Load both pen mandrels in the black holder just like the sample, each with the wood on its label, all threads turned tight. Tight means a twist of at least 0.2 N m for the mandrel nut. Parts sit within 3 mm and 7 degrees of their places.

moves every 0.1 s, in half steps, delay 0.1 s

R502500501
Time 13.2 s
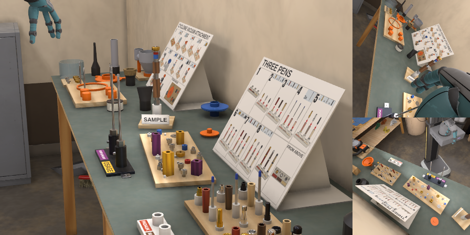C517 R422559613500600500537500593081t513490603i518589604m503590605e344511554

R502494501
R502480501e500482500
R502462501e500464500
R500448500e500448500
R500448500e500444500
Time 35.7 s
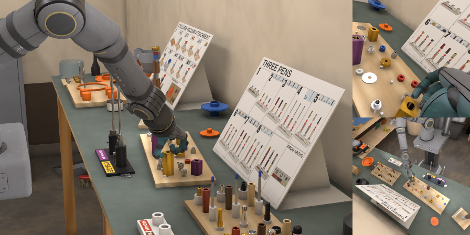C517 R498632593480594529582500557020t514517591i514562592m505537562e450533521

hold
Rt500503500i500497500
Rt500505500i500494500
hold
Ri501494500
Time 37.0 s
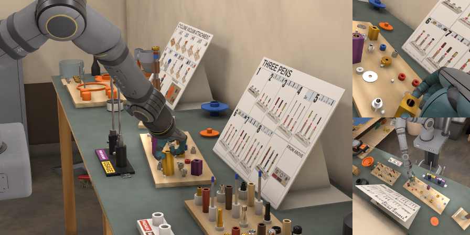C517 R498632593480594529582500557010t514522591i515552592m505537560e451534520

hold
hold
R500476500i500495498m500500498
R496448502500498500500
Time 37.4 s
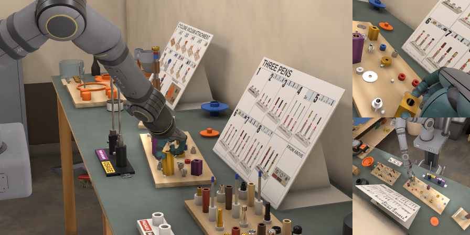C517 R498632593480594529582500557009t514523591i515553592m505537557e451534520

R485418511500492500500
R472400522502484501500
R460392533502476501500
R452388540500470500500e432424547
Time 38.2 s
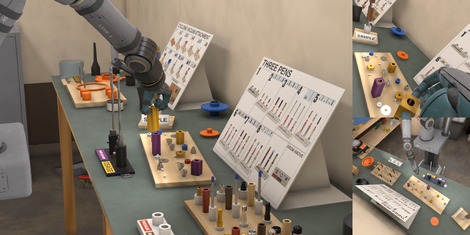C517 R487601602475594523567500574009t514523591i515553592m505537556e431511532

R444390544499466502500
R447394543500468500500
R452402540500470500500
R459414534502474501500
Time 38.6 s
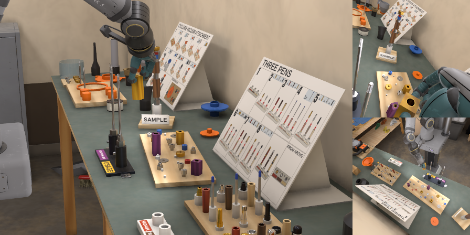C517 R477583609470594518552500586009t514523591i515553592m505537556e421506536

R467432526500478503500
R474448519500484503500
R485470511
R494484505500496500500
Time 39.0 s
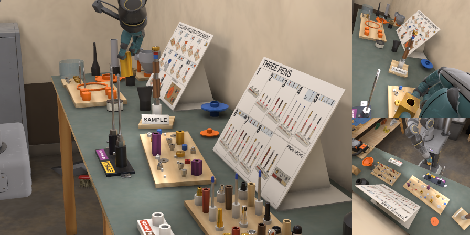C517 R472572613468594514541500591009t514523591i515553592m505537556e418505537

hold
hold
hold
R494500498504500505500
R485500497507500507500
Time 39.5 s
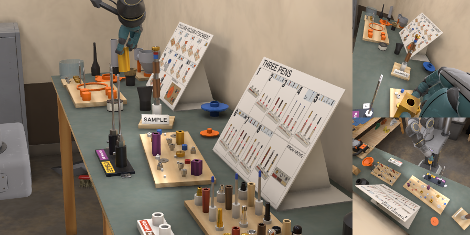C517 R471571614468594514540500592009t514523591i515553592m505537556e418505538

R482502494507500510500
R482502494506500509500
R491504496
R495506497
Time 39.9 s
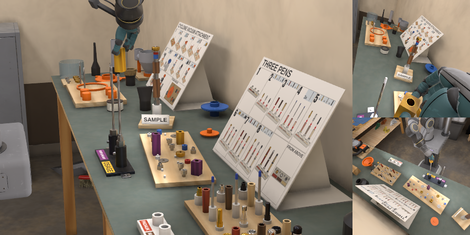C517 R468571613464592517540499592009t514523591i515553592m505537556e417504537

R500510497
R501512498
R501510498
hold
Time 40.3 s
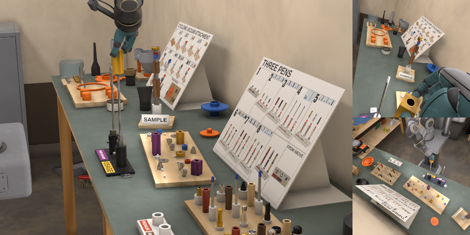C517 R467572613463591517540499592009t514523591i515553592m505537556e417504537

hold
hold
R500518500
R500538500
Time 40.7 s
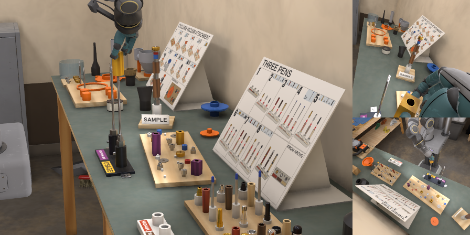C517 R467573613463591517540499592009t514523591i515553592m505537556e417505537

R500564500
R501580498
R501592498
R501598498
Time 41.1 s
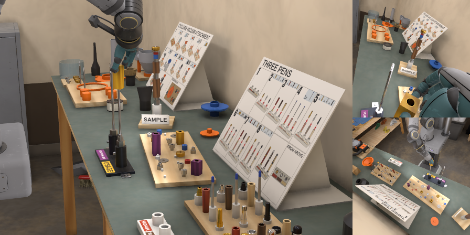C517 R467584613462591517540499592009t514523591i515553592m505537556e422506536

R501600498
R501600498
R501592498
R501580498
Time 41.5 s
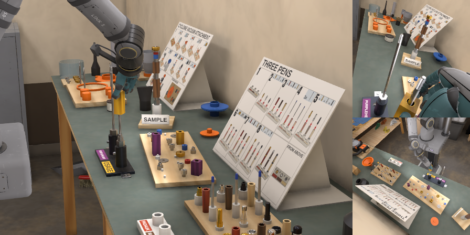C517 R467600613462591517540499592009t514523591i515553592m505537556e432512535

R500562500
R500544500
R502528501
R502516501
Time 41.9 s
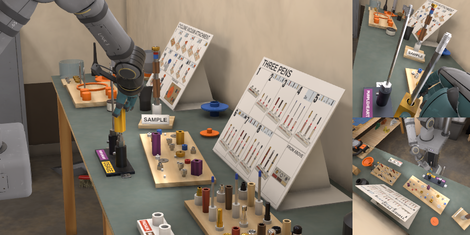C517 R467611613462591517540499592009t514523591i515553592m505537556e440518534

R501508498
R499502494
R501502496
R500500500t498502498i501494497
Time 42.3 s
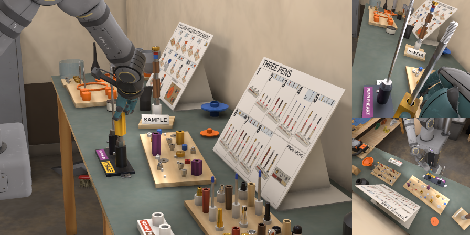C517 R467612613462591517540499592009t514523591i515553592m505537556e441519534

R502502501
R502504501
hold
hold
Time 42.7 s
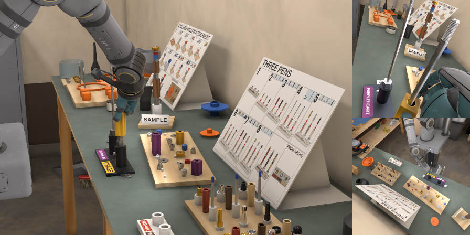C517 R468613613462591517540499592009t513523590i515553592m505537556e441519533

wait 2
R500502500
R500504500t500501499i501496498
Rt500501500i500498500
R501502498t500499500i500501500
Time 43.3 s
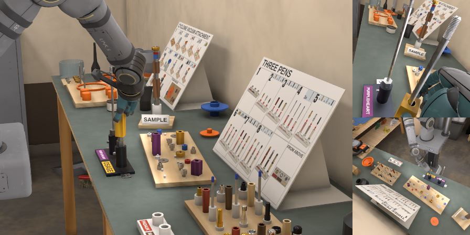C517 R467614613462591517540499592009t513523590i515553592m505537556e442520533

Rt500498500
Rt500497500i500502499
Rt500497500i500502499
Rt499494500i499507499m500500501
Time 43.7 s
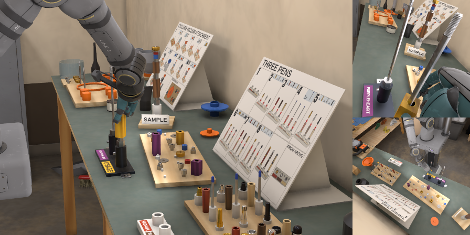C517 R468614613462591517540499592012t513521591i515554592m505537556e442520533

Rt500495500i499508500m500500504
Rt500498500i499506500m500500505
Ri500502500
Rt501501500m500500503
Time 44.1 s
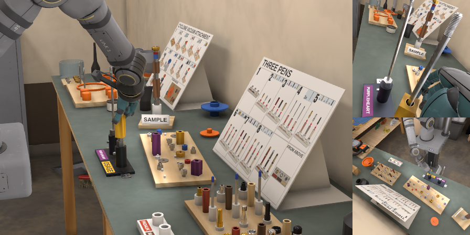C517 R468614613462591517540499592020t513516591i514562592m505537559e442520533

hold
R500494500
R500472500
R500444500
R500412497
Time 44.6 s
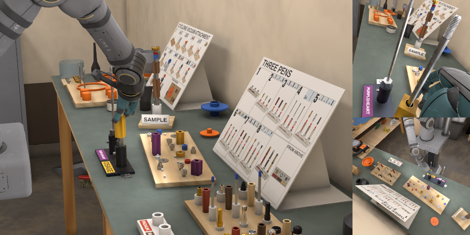C517 R468613613462591517540499592020t514517591i514562592m505537562e441519534

R500388497
R500372497
R503372500
R513404492500500500500
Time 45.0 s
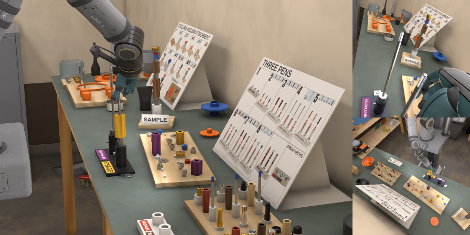C517 R468593613463591518540499591020t514517591i514562592m505537562e427509535

R526448484500502500500t500503500i500497500
R543514474498508499500t500502499i500497499
R551568470498510496500t500502500i500498500
R555606468496512495500i500498499
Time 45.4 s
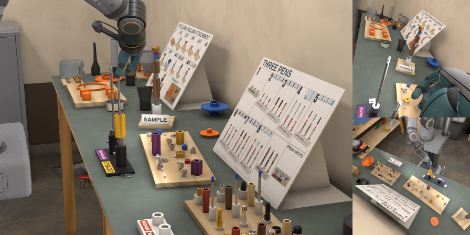C517 R471585611464591518542499591017t514519590i514560592m505537562e425508535

R552618468496514495500t500502500i500497499m500500498
R553620467496514495500t500501500i500501500m500500501
R553620467496514495500i500501501m500500501
R553620467496514495500t500499500
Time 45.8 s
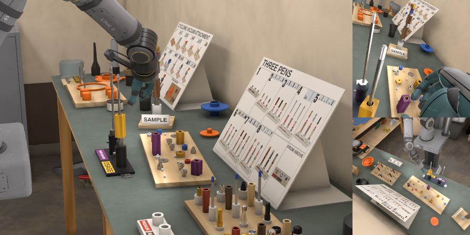C517 R480603606467593519548500588014t514520590i514558591m505537561e436515532

R552618468496514495500
R547608472496512495500
R542594476496512495500
R534576480
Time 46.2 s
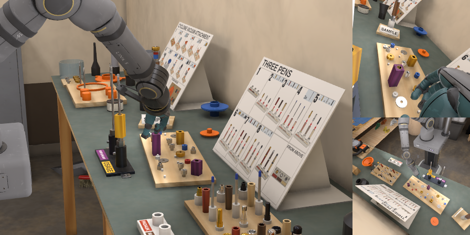C517 R490625600471594519555500583016t514520590i514559592m505537563e450530529

R526556484498508496500
R514534490
hold
R501504498
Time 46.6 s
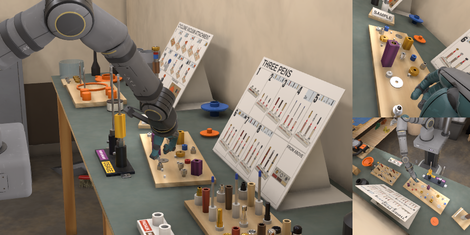C517 R494634598473594519558500581016t514520590i514559592m505537563e453535528

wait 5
R500498500
hold
hold
R496510512
R495522524
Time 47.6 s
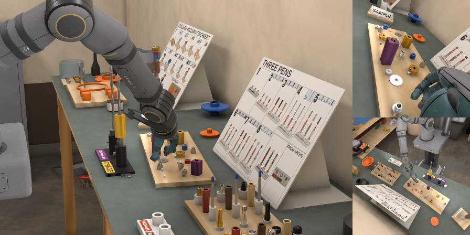C517 R494634598474595519559500581016t514520590i514559592m505537563e453536528

R494534525
R496540519
R499536509
R499530504
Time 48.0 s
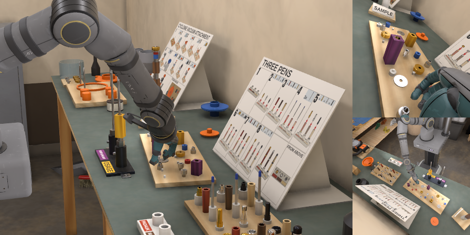C517 R493639602473595519559500581016t514520590i514559592m505537563e455539530

hold
R500508500
hold
Rt500503500i500497499
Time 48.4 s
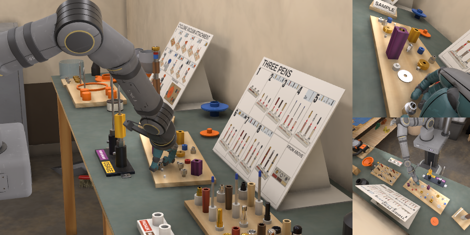C517 R493643602474595519559500581016t514520590i514559592m505537563e457543530

Rt501505500i501495500
Ri501495500
Ri501495500
Rt500502500i500495500
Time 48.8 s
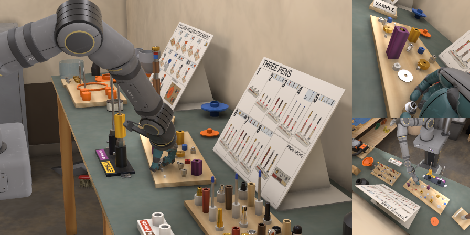C517 R493643602474595519559500581010t514523590i515555592m505537563e457543530

Ri500495500
Rt500502500i500495500
Rt500503500i500499500
Rt500500499i500498498m500500499
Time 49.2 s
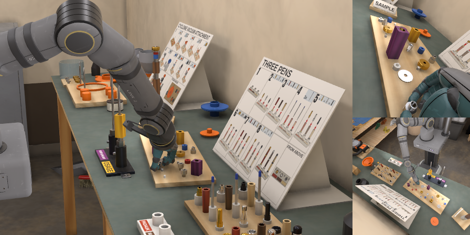C517 R493643602474595519559500581005t514525591i515550592m505537563e457543530

Rt500500499m500500497
Rt501501499i501496499
Rm500500497
Ri500498500m500500498
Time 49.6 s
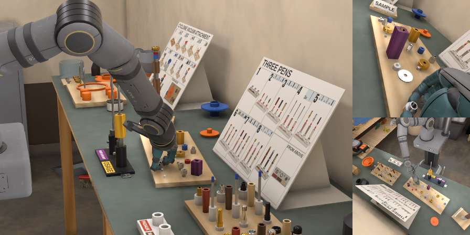C517 R493643602474595519559500581005t515525590i515549592m505537560e457543530

Rt500502499m500500498
hold
hold
R501472498
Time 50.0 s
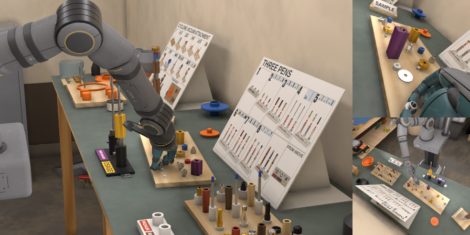C517 R493643602474595519559500581005t515526590i515549592m505537558e457543530

R501442498
R500404500
R500382500
R500368500
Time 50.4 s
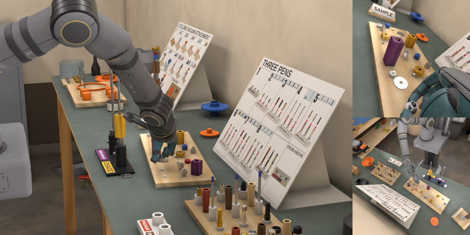C517 R493636602474595519559500581005t515526590i515549592m505537558e454537530

R500362500
R498358499
R498360499
R496366502500504500500
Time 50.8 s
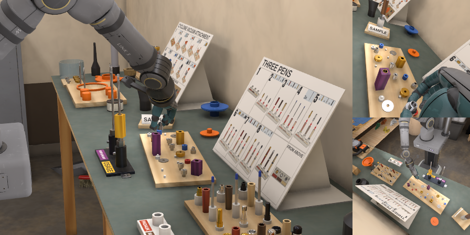C517 R493613602474595519559500581005t515526590i515549592m505537558e443521532

R493380507500510500500
R485404514500524500500
R479430519500536500500
R471450524500544500500
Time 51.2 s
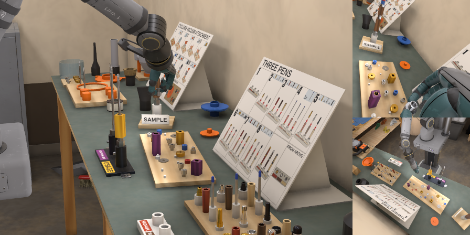C517 R491591604476595521565500576005t515526590i515549592m505537558e428509536

R468460528500548500500
R466464530500548500500
R465466532500548500500
R465466532501548498500
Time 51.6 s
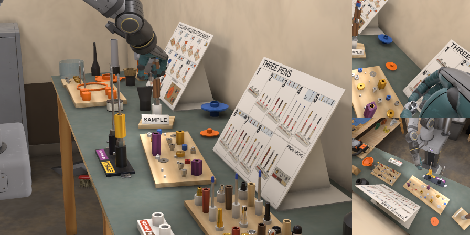C517 R487585608482595526581500559005t515526590i515549592m505537558e418505540

R462466532501550498500
R461466534501550498500
R462468537500550500500t499501500i500497498
R465470536501550498500
